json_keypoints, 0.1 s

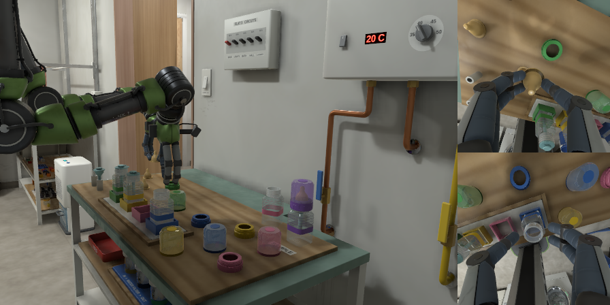R 416 -207 168, 0 -1 -100, -22 -98 1, 46, tips 0 -32 145, 12 31 147, -12 31 146. L 562 195 134, 1 1 -100, 25 -97 -1, 23, tips 0 20 145, 12 -21 147, -12 -20 147. Base. Camera 11 -1039 400, 57 80 -18, 81 -58 2
{"right": {"points": [416.2, -205.9, 287.6, 423.0, -175.1, 167.2, 408.4, -239.6, 168.0], "thumb": [0.0, -32.3, 145.5], "index": [11.5, 30.8, 146.6], "middle": [-11.5, 31.0, 146.3]}, "left": {"points": [561.8, 194.3, 254.4, 567.8, 174.6, 134.2, 557.1, 216.3, 134.6], "thumb": [0.0, 19.6, 145.2], "index": [11.5, -21.1, 146.6], "middle": [-11.5, -20.1, 146.8]}, "base": [0.0, 0.0, 0.000]}

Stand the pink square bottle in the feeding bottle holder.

{"right": {"points": [476.3, -228.2, 304.0, 484.1, -196.1, 183.6, 467.2, -263.2, 184.4], "thumb": [0.0, -33.0, 145.5], "index": [11.5, 31.8, 146.7], "middle": [-11.5, 32.2, 146.3]}, "left": {"points": [520.7, 143.1, 280.5, 524.0, 130.3, 160.4, 516.7, 157.9, 160.6], "thumb": [0.0, 12.7, 143.2], "index": [11.5, -15.3, 144.7], "middle": [-11.5, -14.2, 145.0]}}
